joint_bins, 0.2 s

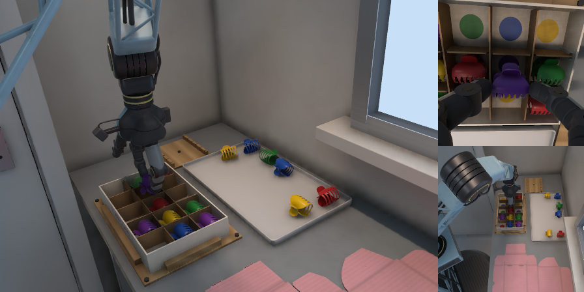R joints 31 39 53 119 -42 41 -12, 612 127 86, 2 7 -100, 49 87 7, 43, tips 0 -35 176, 30 123 159, 0 32 178, -30 117 164. Torso joints 458. Base. Camera 47 -392 527, 77 45 -46, 47 -88 -8

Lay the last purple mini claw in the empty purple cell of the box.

125 131 124 128 126 125 130 67 128 128 128 128 128 128 128 128 128 128 128 128 128 128 128 128
